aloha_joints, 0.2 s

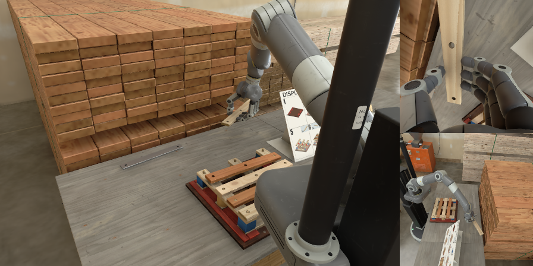R joints -12 55 -29 76 26 61 87, 762 -31 125, 15 14 -98, -68 -70 -21, 34, tips 0 -59 177, 30 -2 168, 0 -2 168, -30 -2 168. Torso joints 855. Base. Camera -364 429 701, 85 -20 -48, -23 -97 0
[-0.202, 0.961, -0.511, 1.323, 0.455, 1.068, 1.514, 0.22, 0.000, -0.059, 0.177, 0.030, -0.002, 0.168, 0.000, -0.002, 0.168, -0.030, -0.002, 0.168, 0.855, 0.000, 0.000, 0.000]

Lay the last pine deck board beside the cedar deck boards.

[-0.158, 0.891, -0.435, 1.410, 0.396, 1.074, 1.258, 0.12, 0.000, -0.040, 0.176, 0.030, -0.009, 0.165, 0.000, -0.010, 0.163, -0.030, -0.009, 0.165, 0.855, 0.000, 0.000, 0.000]
